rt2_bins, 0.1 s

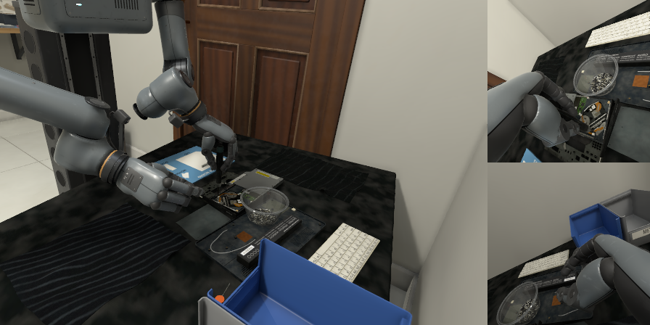R 515 -105 642, 30 81 -50, 94 -34 1, 8, tips 17 29 123, 25 64 125, 6 44 75, -13 40 67. L 455 52 622, -4 7 -100, -68 -73 -2, 8, tips 17 -34 123, 24 -57 124, 6 -59 124, -14 -43 56. Base. Camera 883 -468 960, -50 74 -44, 81 59 7

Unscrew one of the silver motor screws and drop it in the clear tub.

0 128 128 128 128 128 128 233 128 128 128 128 128 128 128 128 128 128 128 128 128 128 129 127 129 83 255 127 128 128 128 128 128 128 128 128 128 128 128 128 128 128
